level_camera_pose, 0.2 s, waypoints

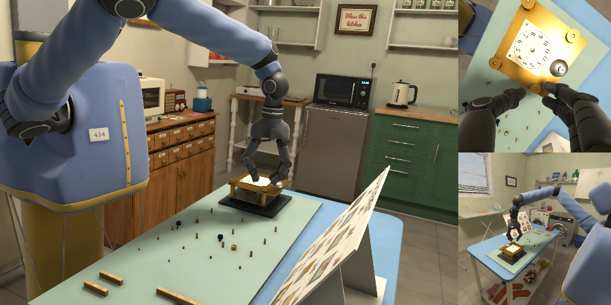R 134 346 1029, 0 100 0, 100 0 5, 30, tips 0 -27 177, 15 25 178, -15 26 178. Base. Camera 472, 2 26 96, 100 -8 0
R533586507500600500600500505030t500500500i500500500m500500500 B500500500

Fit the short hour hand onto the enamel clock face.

R534585507500600500600500505030i500501500
